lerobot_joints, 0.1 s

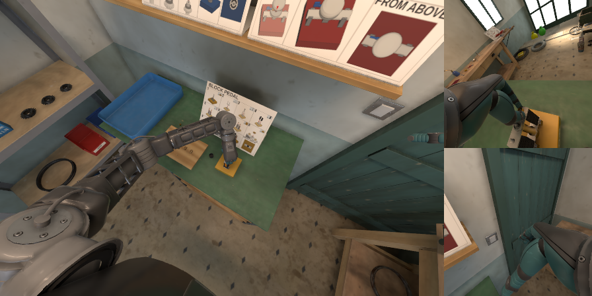R joints 113 61 -84 121 -115 98 -56, 539 -258 612, 49 29 -82, 50 -87 0, 96, tips 15 -12 123, 21 106 124, 4 106 125, -13 107 122. L joints 40 30 -51 78 84 -96 -101, 464 149 141, 0 0 -100, 72 69 0, 1, tips 15 -35 124, 16 -58 125, 7 -44 66, -10 -42 58. Torso joints 522. Base. Head 31 64. Camera 213 32 845, 38 22 -90, 51 -86 0
{"right_j1.pos": 113.3, "right_j2.pos": 60.8, "right_j3.pos": -83.6, "right_j4.pos": 120.5, "right_j5.pos": -115.3, "right_j6.pos": 98.4, "right_j7.pos": -55.5, "right_grip.pos": 100, "right_thumb_x.pos": 14.9, "right_thumb_y.pos": -12.0, "right_thumb_z.pos": 123.1, "right_index_x.pos": 21.1, "right_index_y.pos": 105.7, "right_index_z.pos": 124.2, "right_middle_x.pos": 3.9, "right_middle_y.pos": 106.3, "right_middle_z.pos": 125.3, "right_ring_x.pos": -12.5, "right_ring_y.pos": 106.7, "right_ring_z.pos": 121.6, "left_j1.pos": 40.4, "left_j2.pos": 29.7, "left_j3.pos": -50.9, "left_j4.pos": 78.1, "left_j5.pos": 84.4, "left_j6.pos": -96.2, "left_j7.pos": -100.6, "left_grip.pos": 1, "left_thumb_x.pos": 15.4, "left_thumb_y.pos": -34.9, "left_thumb_z.pos": 124.2, "left_index_x.pos": 16.0, "left_index_y.pos": -57.6, "left_index_z.pos": 125.4, "left_middle_x.pos": 6.6, "left_middle_y.pos": -44.0, "left_middle_z.pos": 65.5, "left_ring_x.pos": -9.8, "left_ring_y.pos": -41.9, "left_ring_z.pos": 58.3, "t1.pos": 522.0, "forward.pos": 0.0, "left.pos": 0.0, "turn_left.pos": 0.0, "pan.pos": 30.5, "tilt.pos": 63.9}

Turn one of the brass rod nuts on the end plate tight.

{"right_j1.pos": 113.3, "right_j2.pos": 60.8, "right_j3.pos": -83.6, "right_j4.pos": 120.5, "right_j5.pos": -115.3, "right_j6.pos": 98.4, "right_j7.pos": -55.5, "right_grip.pos": 100, "right_thumb_x.pos": 14.9, "right_thumb_y.pos": -12.0, "right_thumb_z.pos": 123.1, "right_index_x.pos": 21.1, "right_index_y.pos": 105.6, "right_index_z.pos": 124.3, "right_middle_x.pos": 3.9, "right_middle_y.pos": 106.3, "right_middle_z.pos": 125.3, "right_ring_x.pos": -12.6, "right_ring_y.pos": 106.7, "right_ring_z.pos": 121.6, "left_j1.pos": 39.0, "left_j2.pos": 30.8, "left_j3.pos": -49.7, "left_j4.pos": 80.1, "left_j5.pos": 84.0, "left_j6.pos": -93.8, "left_j7.pos": -96.8, "left_grip.pos": 2, "left_thumb_x.pos": 15.4, "left_thumb_y.pos": -32.9, "left_thumb_z.pos": 124.2, "left_index_x.pos": 16.0, "left_index_y.pos": -58.6, "left_index_z.pos": 125.4, "left_middle_x.pos": 6.6, "left_middle_y.pos": -44.0, "left_middle_z.pos": 64.5, "left_ring_x.pos": -9.8, "left_ring_y.pos": -43.5, "left_ring_z.pos": 57.8, "t1.pos": 522.0, "forward.pos": 0.0, "left.pos": 0.0, "turn_left.pos": 0.0, "pan.pos": 30.5, "tilt.pos": 63.9}
